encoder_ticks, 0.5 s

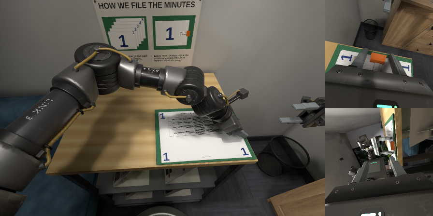R joints 73 74 -98 77 0 92 -25, 458 -425 85, -9 100 0, 0 0 -100, 60. L joints 92 -9 -101 89 -32 -9 101, 442 -272 26, 7 -74 -67, -100 -9 0, 62. Torso joints 623. Base. Head 2 48. Camera 129 2 467, 67 2 -74, 3 -100 0
2880,2893,928,2928,2046,3093,1763,60,3090,1941,901,3066,1684,1941,3195,62,623,0,0,2048,2070,2595

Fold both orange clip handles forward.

2887,2897,927,2934,2045,3091,1767,60,3147,1993,924,3148,1662,1949,3247,62,620,0,0,2048,2070,2595
